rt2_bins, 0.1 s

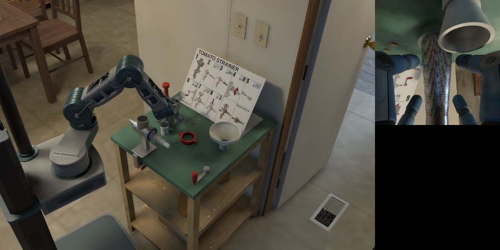R 607 134 866, 41 64 -65, -35 77 54, 86, tips 0 -52 157, 52 0 157, 0 52 157, -53 0 157. Base. Camera -181 -1088 2031, 45 61 -66, 81 -59 0

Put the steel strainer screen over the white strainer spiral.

0 128 128 128 128 128 128 119 128 128 128 128 128 128 128 128 128 128 128 128 128 128 128
